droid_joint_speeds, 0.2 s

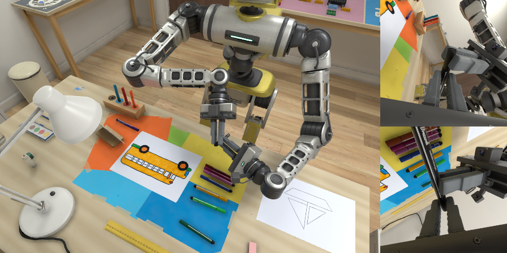R joints 71 18 -95 128 -164 90 -66, 394 44 181, 74 31 -60, -9 93 37, 12. L joints 27 24 -27 81 120 -97 155, 370 60 156, -45 -89 -5, -47 19 86, 11. Torso joints 380. Base. Camera 840 168 777, -59 -29 -75, -44 90 -1

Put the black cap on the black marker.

[-0.02, 0.01, 0.02, 0.03, 0.08, -0.03, -0.01, 1.00, 0.06, -0.02, 0.02, -0.05, 0.01, 0.01, 0.01, 1.00, 0.000, 0.000, 0.000, 0.00]
